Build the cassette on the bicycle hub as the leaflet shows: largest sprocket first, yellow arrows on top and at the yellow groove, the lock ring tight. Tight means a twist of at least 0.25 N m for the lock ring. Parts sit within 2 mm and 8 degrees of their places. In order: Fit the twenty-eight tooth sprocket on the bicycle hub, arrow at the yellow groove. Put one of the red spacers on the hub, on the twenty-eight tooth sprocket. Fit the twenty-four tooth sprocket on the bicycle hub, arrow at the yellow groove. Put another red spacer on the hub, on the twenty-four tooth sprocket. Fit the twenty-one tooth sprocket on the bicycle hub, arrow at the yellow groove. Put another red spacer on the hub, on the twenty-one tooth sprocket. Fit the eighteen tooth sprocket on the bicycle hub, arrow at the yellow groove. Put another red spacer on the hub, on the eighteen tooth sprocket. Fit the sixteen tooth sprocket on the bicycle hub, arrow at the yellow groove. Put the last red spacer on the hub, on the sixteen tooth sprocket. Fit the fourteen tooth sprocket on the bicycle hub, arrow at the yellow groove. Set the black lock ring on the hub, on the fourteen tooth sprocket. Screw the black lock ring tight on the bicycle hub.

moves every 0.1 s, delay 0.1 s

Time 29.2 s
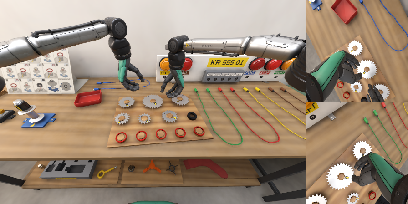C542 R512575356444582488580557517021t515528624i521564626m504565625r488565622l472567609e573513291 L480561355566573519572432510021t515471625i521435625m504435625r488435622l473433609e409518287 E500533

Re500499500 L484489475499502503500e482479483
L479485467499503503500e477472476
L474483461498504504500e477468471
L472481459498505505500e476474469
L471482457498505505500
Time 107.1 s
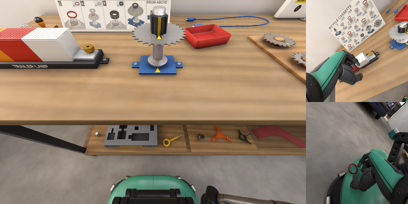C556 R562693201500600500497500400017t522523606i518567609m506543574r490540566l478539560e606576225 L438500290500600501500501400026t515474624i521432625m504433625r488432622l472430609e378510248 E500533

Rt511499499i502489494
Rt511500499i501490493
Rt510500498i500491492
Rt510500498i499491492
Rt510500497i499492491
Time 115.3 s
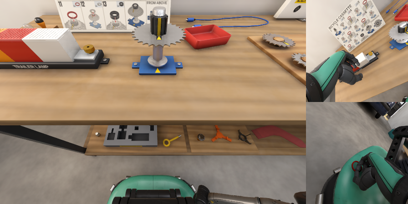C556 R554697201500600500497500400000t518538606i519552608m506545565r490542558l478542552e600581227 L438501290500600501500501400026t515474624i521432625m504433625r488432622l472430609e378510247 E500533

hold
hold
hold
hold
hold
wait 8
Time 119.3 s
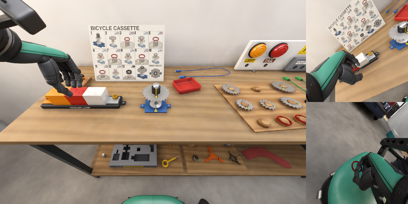C544 R554710222500600501497501400000t518538606i519552608m506545565r490542558l478542552e594592233 L438544310500600501500501400026t515474624i521432625m504433625r488432622l472430609e371527241 E500533

R500487499e498487496 Le499488493
R500489499e499489497 Le500491495
R500492499e499492497 L500498500
R500495499e499495497
hold
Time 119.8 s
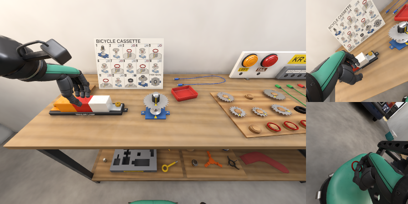C542 R554712225500600500497500400000t518538606i519552608m506545565r490542558l478542552e593594235 L438553314500600501500501400026t515474624i521432625m504433625r488432622l472430609e371530241 E500533

hold
R500499500
L500499500
hold
R501498500
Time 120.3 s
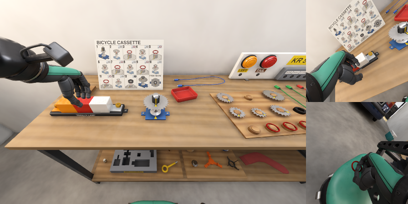C542 R554712225500600500497500400000t518538606i519552608m506545565r490542558l478542552e592594234 L438553314500600501500501400026t515474624i521432625m504433625r488432622l472430609e371530241 E500533

R507493501
R514488501
R520483502
R525479502 L500499500
R530474503
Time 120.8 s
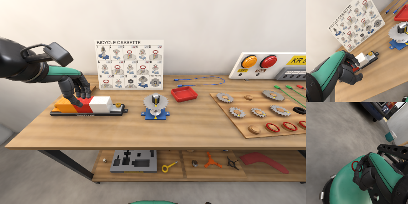C542 R560707225500600500497500400000t518538606i519552608m506545565r490542558l478542552e598590234 L438553314500600501500501400026t515474624i521432625m504433625r488432622l472430609e371530241 E500533

R534470503
R539466503
R544463503499499500500
R546461504499494500500
R547460504500488500500
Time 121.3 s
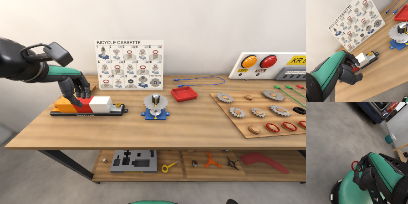C542 R579690227500600500498500400000t518538606i519552608m506545565r490542558l478542552e613574232 L438553314500600501500501400026t515474624i521432625m504433625r488432622l472430609e371530241 E500533

R549457504500483500500
R552454504500479500500
R554452505500477500500
R555451505500477500500
R554450505499477500500
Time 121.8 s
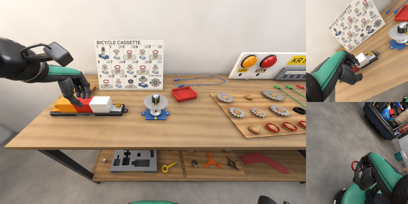C542 R605668229500600501530501405000t518538606i519552608m506545565r490542558l478542552e624549228 L438553314500600501500501400026t515474624i521432625m504433625r488432622l472430609e371530241 E500533

R554450505499477500500
R553450506500477500500
R551449507500477500500
R549447508500477500500
R547446510500478500500e483445484
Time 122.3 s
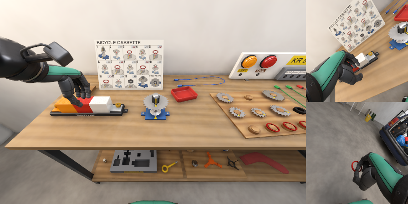C542 R631642232500600500565500424000t518538606i519552608m506545565r490542558l478542552e625520222 L438553314500600501500501400026t515474624i521432625m504433625r488432622l472430609e371530242 E500533

R544444512500478500500e478447483
R542443514500478500500
R539441515500477500500
R537439517500477500500
R533438519500477500500i501496497m500500499
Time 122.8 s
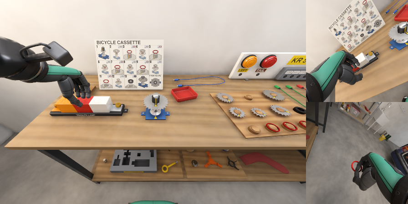C542 R653613239500600500590500455000t518538606i519552608m506545565r490542558l478542552e613493214 L438553314500600501500501400026t515474624i521432625m504433625r488432622l472430609e371530241 E500533

R531438521501477500500
R530437522501477500500e472477481
R528437524500477500500e483499453
R522438526500477500500e493519438
R513440530500477501500e500529446
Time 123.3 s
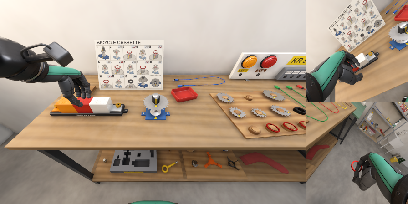C542 R668581251500600500600500494000t518538606i520552608m506545564r490542558l478542552e599479204 L438553314500600501500501400026t515474624i521432625m504433625r488432622l472430609e371530241 E500533

R496447537500477501500e506533459
R477458545499477501500e513538470
R460474547499477500500e518543478
R449488545500477500500e522547486
R442499543500477500500e520538495
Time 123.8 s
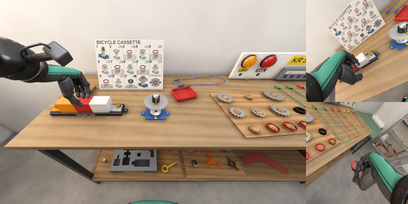C542 R659559271499600499594501533000t518538606i520552608m506545564r490542558l478542552e603497184 L438553314500600501500501400026t515474624i521432625m504433625r488432622l472430609e371530241 E500533

R440505541500477500500e516522505
R439509539500477500500e513510511
R438508539501477501500e514507516
R438508538500477501500
R440509537500478501500e517504528
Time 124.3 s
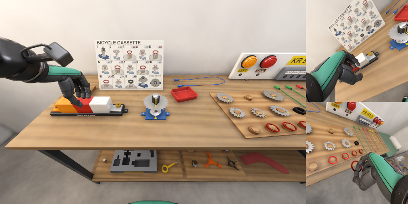C542 R629562291500600500574500567000t518538606i520552608m506545564r490542558l478542552e611508187 L438553314500600501500501400026t515474624i521432625m504433625r488432622l472430609e371530241 E500533

R444509535500479501500
R448508532500480501500
R454506529500482501500
R459505526501485501500
R464505522501487500500
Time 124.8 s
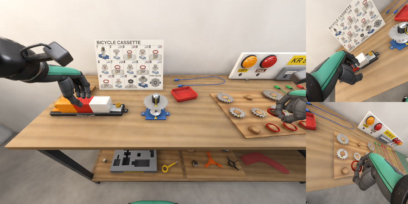C542 R602566307500600499547501588000t518538606i520552608m506545564r490542558l478542552e620513203 L438553314500600501500501400026t515474624i521432625m504433625r488432622l472430609e371530241 E500533

R469504519501489500500
R475503516500490500500
R481502512500493501500
R489501507500496501500
hold
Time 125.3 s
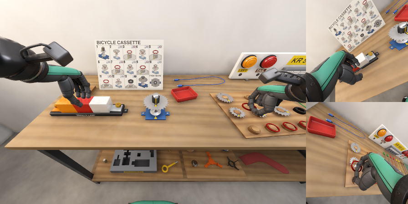C542 R588568316499600499531501595000t518538606i520552608m506545564r490542558l478542552e625521218 L438553314500600501500501400026t515474624i521432625m504433625r488432622l472430609e371530241 E500533

R499500500
R500500499501500500500
hold
hold
R491503503500498500500
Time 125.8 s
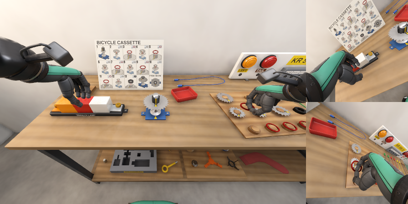C542 R588568316499600500530500595000t518538606i520552608m506545564r490542558l478542552e625521218 L438553314500600501500501400026t515474624i521432625m504433625r488432622l472430609e371530241 E500533

R480508506500496500500
R470513510500494500500
R464516512500494500500
R459518513500493499500
R457519513500492499500
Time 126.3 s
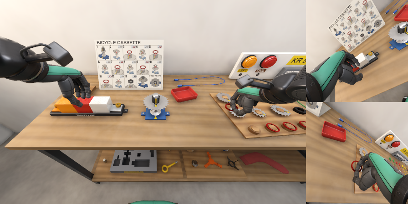C542 R575573320499600500523500597000t518538606i520552608m506545564r490542558l478542552e626530228 L438553314500600501500501400026t515474624i521432625m504433625r488432622l472430609e371530241 E500533

R457518513500492500500
R458519513500492500500e486533538
R459522512500492500500
R462526510500492500500
R470529507500493500500
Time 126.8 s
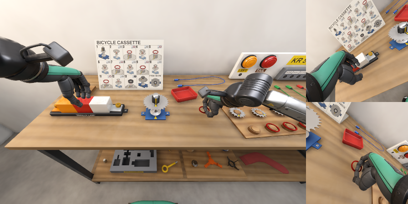C542 R554584326500600499509501600000t518538606i520552608m506545564r490542558l478542552e620549249 L438553314500600501500501400026t515474624i521432625m504433625r488432622l472430609e371530241 E500533

R480528504501494500500
R488523501501495500500
R492517500
R496510500500498500500
R499506500
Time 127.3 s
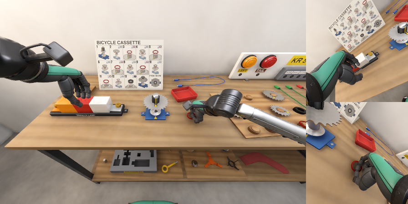C542 R545595328501600500501500600000t518538606i520552608m506545564r490542558l478542552e615557254 L438553314500600501500501400026t515474624i521432625m504433625r488432622l472430609e371530242 E500533

R500504499
R500504499
R500504500
R501503500
hold
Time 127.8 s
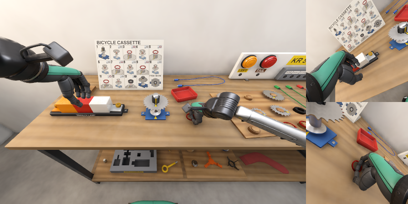C542 R545597328501600500500500600000t518538606i520552607m506545564r490542558l478542552e615557254 L438553314500600501500501400026t515474624i521432625m504433625r488432622l472430609e371530242 E500533

R500502500
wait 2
R501501500t501502500i500498499
R500500500t500500501i500499500
Rt500499500i500501500
R500500500t500498500i500502500
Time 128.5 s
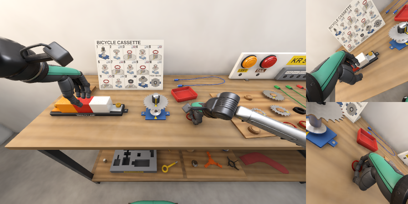C542 R545597328501600500500500600000t518537606i520552608m506545564r490542558l478542552e615557254 L438553314500600501500501400026t515474624i521432625m504433625r488432622l472430609e371530241 E500533

Rt500497500i500503500
Rt500496500i500504500
Rt500492500i499512500m500499504r500499502l500500502
Ri498511500m500500506r501498504l501498505
Rt500496500i498508500m500500506r501497504
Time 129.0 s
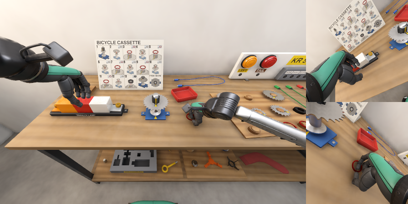C542 R545598328501600500500500600006t518531606i520560607m506544566r490542559l478541553e615557254 L438553314500600501500501400026t515474624i521432625m504433625r488432622l472430609e371530241 E500533

Rm500500506r500498504l500500503
Rr500500502l500500502
R500499500i499500500m500499503r500500502l500500502
R500497500r500500502
R500494500r500500502
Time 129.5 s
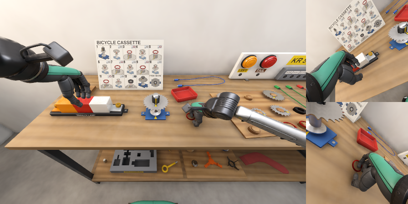C542 R545597328501600500500500600010t518529606i518565607m506543573r490540564l478540558e615557254 L438553314500600501500501400026t515474624i521432625m504433625r488432622l472430609e371530241 E500533

R500491500l500499501
R500491500r500501501
R500494499
hold
R500499500l501500500
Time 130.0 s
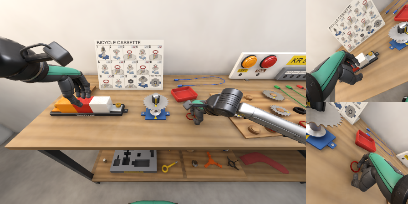C542 R545594328501600500500500600010t518529606i518565607m507543574r490540566l478539560e615556254 L438553314500600501500501400026t515474624i521432625m504433625r488432622l472430609e371530241 E500533

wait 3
R499499502t499494500i499505500
R498497505t499489501i499511500
R497496507t497489502i498513501
R497497507t498491501
R498497506
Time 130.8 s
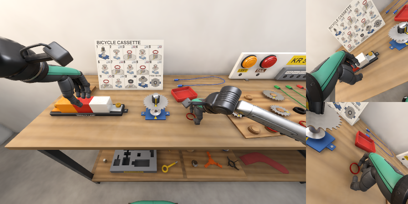C542 R544593330501600500500500600024t517520607i516574608m507543574r490540566l479539560e614557256 L438553314500600501500501400026t515474624i521432625m504433625r488432622l472430609e371530241 E500533

R497497505i500501500
hold
hold
hold
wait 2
R501504502
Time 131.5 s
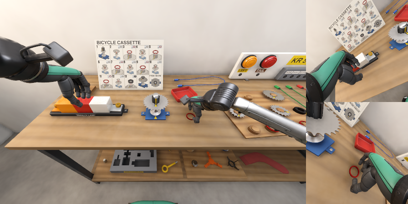C542 R543592332501600500500500600031t515515607i516579608m507543574r490540566l479539560e613558258 L438553314500600501500501400026t515474624i521432625m504433625r488432622l472430609e371530241 E500533

R501508503
R501511503
R500511501
R500509500
R500507500
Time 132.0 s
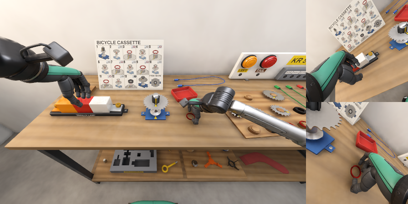C542 R544597333501600499500501600031t515515607i516579608m507543574r490540566l479539560e613559257 L438553314500600501500501400026t515474624i521432625m504433625r488432622l472430609e371530241 E500533

hold
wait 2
Rt501502499i500497500
Rt501505499i501495500
hold
R500502499t501505499i501495500
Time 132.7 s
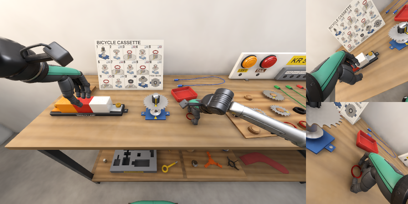C542 R544597333500600500500500600028t516517607i516576607m507543574r490540566l479539560e613559257 L438553314500600501500501400026t515474624i521432625m504433625r488432622l472430609e371530241 E500533

Rt500504500i500495500
Rt500501500
Ri500498500
Rt500502499i500497499m500500497r500500498l500500498
Rr500500497
Rt500504499i501495499m500500497l501500497
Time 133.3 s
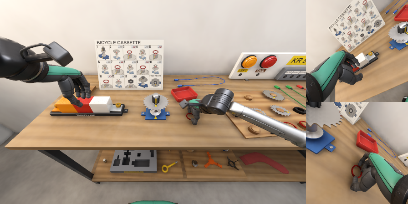C542 R544598333500600500500500600023t516520606i517573607m507543573r490540565l479539559e613559257 L438553314500600501500501400026t515474624i521432625m504433625r488432622l472430609e371530242 E500533

Rm500500497r500500497
Rm500500497r500500497l500500498
Rm500500497l500500498
hold
R500499500m500501498r500501498l500501498
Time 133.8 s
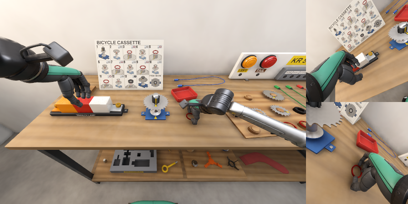C542 R544598333500600500500500600023t516520606i517573607m507543568r490540561l479539555e613559257 L438553314500600501500501400026t515474624i521432625m504433625r488432622l472430609e371530242 E500533

R500497500
R500494500
R500492500t500505499i500494499m500500498r499501498l500501498
R500491500
R500490499m500500497
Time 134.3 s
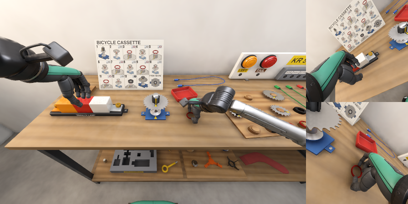C542 R544595333501600500500500600023t516520607i517573608m507544565r490541558l478541553e612559258 L438553314500600501500501400026t515474624i521432625m504433625r488432622l472430609e371530241 E500533

R500490499m500501498r500501498l500501499
R500489500
R500490500
R500490500
hold
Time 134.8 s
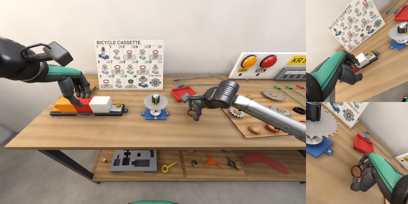C542 R544590333501600500500500600024t516520607i516572608m507545563r490542556l478542551e612557258 L438553314500600501500501400026t515474624i521432625m504433625r488432622l472430609e371530241 E500533

R500497500
hold
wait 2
R497489500500500501500
R493476501500499501500
R489462502501498502500
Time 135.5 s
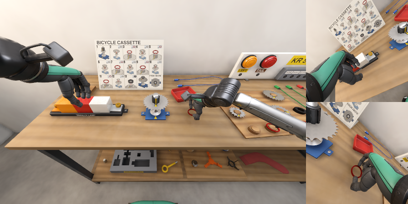C542 R543588333500600500500500600024t516520607i516572608m507545563r490542556l478542551e612557259 L438553314500600501500501400026t515474624i521432625m504433625r488432622l472430609e371530241 E500533

R486455502501498502500
R481448502501498502500
R473447503500498502500
R459458505500497503500
R446472506500497503500
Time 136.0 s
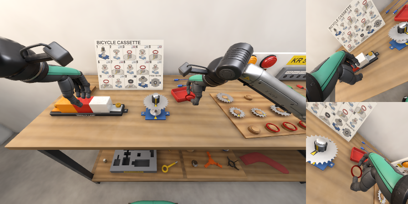C542 R535565334497600501496499600024t516520607i516572608m507545563r490542556l478542551e606552271 L438553314500600501500501400026t515474624i521432625m504433625r488432622l472430609e371530242 E500533

R440486507501497503500
R440494507501498502500e454499531
R447501506501499502500e459501524
R457505504e467501517
R474511502e482504507
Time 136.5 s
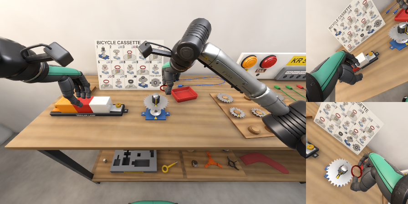C542 R506558337493600501492498600024t516520607i516572608m507545563r490542556l478542551e584550288 L438553314500600501500501400026t515474624i521432625m504433625r488432622l472430609e371530241 E500533

R488513501e494506501
R498511500e501506498
R501505500500499500500
hold
hold
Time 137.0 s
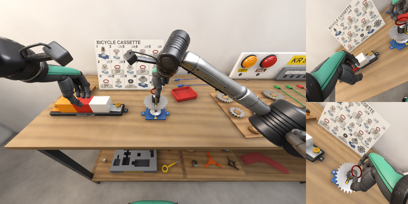C542 R499562337492600501492498600024t516520607i516572608m507545563r490542556l478542551e579552289 L438553314500600501500501400026t515474624i521432625m504433625r488432622l472430609e371530241 E500533

hold
R501504498
R502508497
R501511497
R500510498
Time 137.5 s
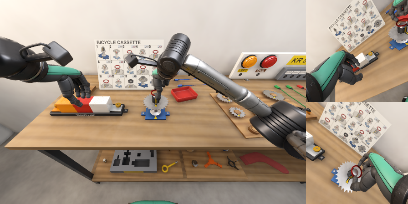C542 R499564337492600501491498600024t516520607i516572608m507545563r490542556l478542551e580553289 L438553314500600501500501400026t515474624i521432625m504433625r488432622l472430609e371530241 E500533

R500508499
R500505500
R500503501
R500502501
R501502500
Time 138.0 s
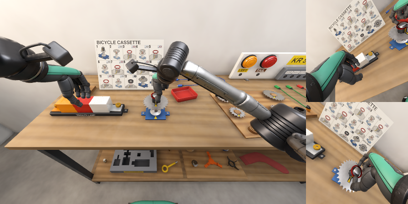C542 R499568337492600501491498600024t516520607i516572608m507545563r490542556l478542551e581554288 L438553314500600501500501400026t515474624i521432625m504433625r488432622l472430609e371530241 E500533

hold
R501501500
R500500501
R501501501
R501501500
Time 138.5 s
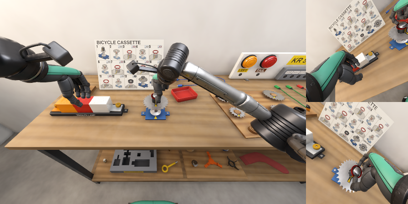C542 R500568337492600501491498600024t516520607i516572608m507545563r490542556l478542551e581555288 L438553314500600501500501400026t515474624i521432625m504433625r488432622l472430609e371530241 E500533

hold
R500501501
R500501500
hold
R500502500
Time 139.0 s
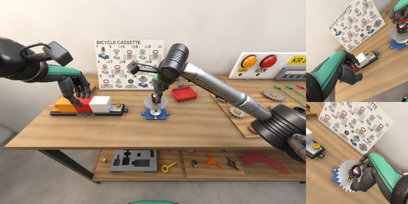C542 R500569337492600501491498600024t516520607i516572608m507545563r490542556l478542551e582555288 L438553314500600501500501400026t515474624i521432625m504433625r488432622l472430609e371530242 E500533

R500503500
hold
R499502500
hold
hold
hold
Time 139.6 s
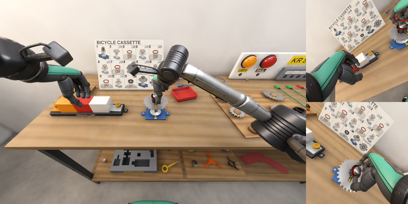C542 R500569337492600501491498600024t516520607i516572608m507545563r490542556l478542551e582555288 L438553314500600501500501400026t515474624i521432625m504433625r488432622l472430609e371530242 E500533

Ri501494497r500501500l500500499
hold
hold
R499499500501500497500
R499497500502500493500
R498496500503500490500e491486508
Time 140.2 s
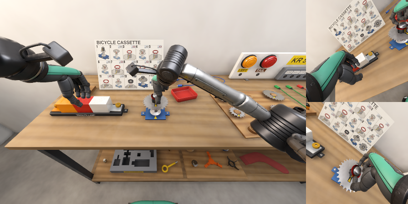C542 R500569337495600502491498600024t516520607i517572608m507545563r490543556l478542551e581555288 L438553314500600501500501400026t515474624i521432625m504433625r488432622l472430609e371530241 E500533

R498495500503500489500e492478509
R499494500503500488500e493474509
R500494501503500489500t501506498i500497500e493474507
R500497501502500493500t501505499e496483504
Ri500498501
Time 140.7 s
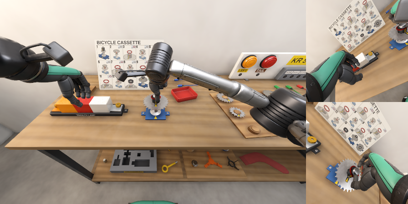C542 R500567337514599507490494599015t517525605i518566606m507545563r490543556l478542551e577545292 L438553314500600501500501400026t515474624i521432625m504433625r488432622l472430609e371530242 E500533

Rt500499501i500500502m500498511r500497510l501497509
Rt500502501i500497502
Rt500503501i500496501
Rt500504500i500495500
Rt500499500i500495500
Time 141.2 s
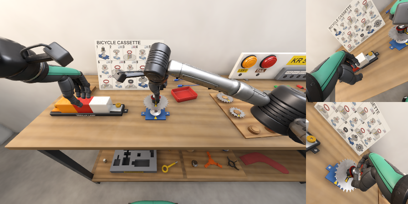C542 R500567337515599508490494599010t517528607i518563608m507543574r490540566l479539559e577543292 L438553314500600501500501400026t515474624i521432625m504433625r488432622l472430609e371530241 E500533

Rt500500499i500499500
Rt501500500i500500499
Rt500501500i500501499
Rt500499501i500502500
Rt500498500i500503500
Rt499496501i499503500
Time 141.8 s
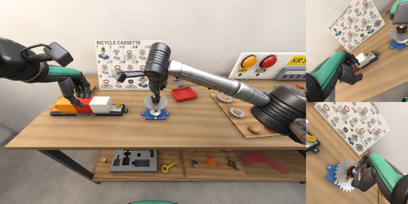C542 R500567337515599508490494599011t517527607i518563608m507543574r490540566l479539559e577543292 L438553314500600501500501400026t515474624i521432625m504433625r488432622l472430609e371530242 E500533

Rt499494501i499507500
Rt498490502i499512500
Rt498488505i498514503
Rt499492502
Ri499505502
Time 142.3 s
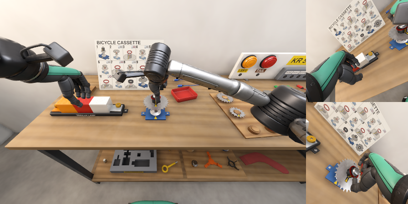C542 R500567337515599508490494599030t515515610i516578610m507543574r490540566l479539559e577543292 L438553314500600501500501400026t515474624i521432625m504433625r488432622l472430609e371530241 E500533

hold
R500499500t500500499
R500494499499500502500e503493500
R500487499498500505500e507486499
R501481499496500509500e510488497
R501480499495500512500
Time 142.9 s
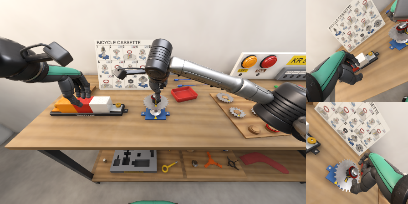C542 R500565337512599506491495599034t515513609i515580611m507543574r490540566l479539559e578540292 L438553314500600501500501400026t515474624i521432625m504433625r488432622l472430609e371530241 E500533

R501487499496500509500
R501495500498500504500
R500499500
hold
hold
